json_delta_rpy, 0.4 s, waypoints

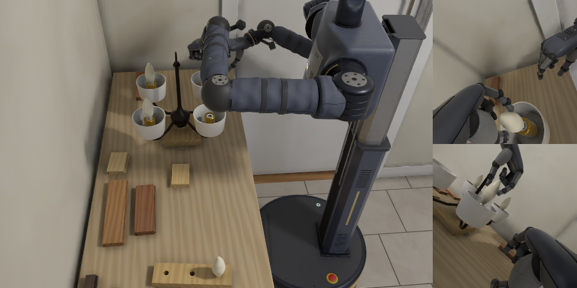R 393 -324 962, 47 24 -85, 76 38 53, 32, tips 15 14 124, 15 79 126, 6 44 74, -10 40 66, -21 39 60. L 457 -169 1067, 0 0 -100, -57 82 0, 12, tips 0 -28 124, 29 -65 125, 7 -45 70, -10 -42 62, -22 -41 56. Base. Camera 390 1093 1894, 2 -72 -69, -100 -2 0

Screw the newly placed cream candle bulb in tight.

{"right": {"position": {"x": -0.1, "y": 0.1, "z": 0.1}, "thumb": {"thumb_x": 0.2, "thumb_y": -0.1, "thumb_z": 0.0}, "index": {"index_x": 0.0, "index_y": 0.1, "index_z": 0.0}, "middle": {"middle_x": -0.2, "middle_y": -0.1, "middle_z": 0.2}, "ring": {"ring_x": -0.1, "ring_y": -0.1, "ring_z": -0.4}, "little": {"little_x": 0.4, "little_y": 0.3, "little_z": -0.1}}, "left": {"position": {"x": -0.4, "y": -0.5, "z": 0.3}, "grip": 0.08, "thumb": {"thumb_x": 15.3, "thumb_y": -6.4, "thumb_z": -2.0}, "index": {"index_x": -13.3, "index_y": 6.0, "index_z": -2.1}, "middle": {"middle_x": 0.0, "middle_y": 0.0, "middle_z": -0.3}, "ring": {"ring_x": 0.0, "ring_y": 0.0, "ring_z": -0.4}, "little": {"little_x": 0.2, "little_y": 0.0, "little_z": 0.1}}, "base": {"forward": -0.1, "left": 0.0, "turn_left": 0.0}}
